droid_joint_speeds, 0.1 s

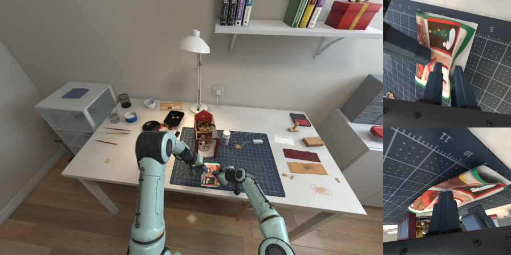R joints -23 87 42 43 -34 43 -54, 391 355 21, -6 67 -74, -100 -10 -1, 0. L joints 38 24 -4 105 45 36 -36, 346 401 38, 42 -32 -85, -61 59 -53, 18. Torso joints 283. Camera 6 66 820, 44 58 -69, 80 -61 0

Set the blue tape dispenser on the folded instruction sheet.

[0.00, 0.00, 0.00, 0.00, 0.00, 0.00, 0.00, 1.00, 0.11, -0.28, -0.29, 0.01, -0.48, 0.12, -0.02, 0.60, 0.000]
